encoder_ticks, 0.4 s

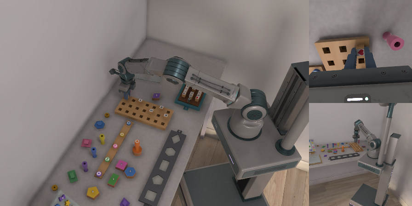R joints 20 65 -35 72 39 55 -26, 553 -400 44, -1 0 -100, -58 -81 1, 18. Torso joints 576. Base. Camera 771 822 1413, -19 -63 -75, -97 24 5
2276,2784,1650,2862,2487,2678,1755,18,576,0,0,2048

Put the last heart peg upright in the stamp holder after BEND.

2277,2711,1653,2902,2443,2698,1671,0,577,0,0,2048
